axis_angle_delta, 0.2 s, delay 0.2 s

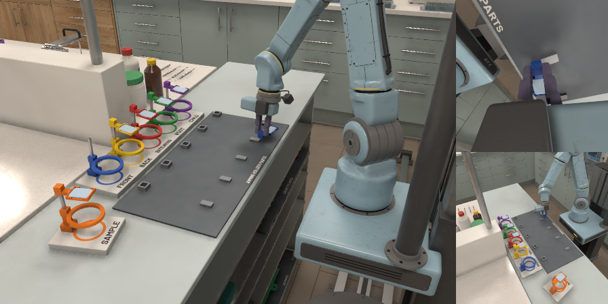R 356 -59 949, 3 19 -98, 98 -18 0, 15. Camera 20 972 1529, 34 -79 -51, -92 -39 -2

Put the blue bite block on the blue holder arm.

position: 5.1 4.7 2.6; rotation: -0.11 0.08 -0.99 10.3; gripper: 0.0
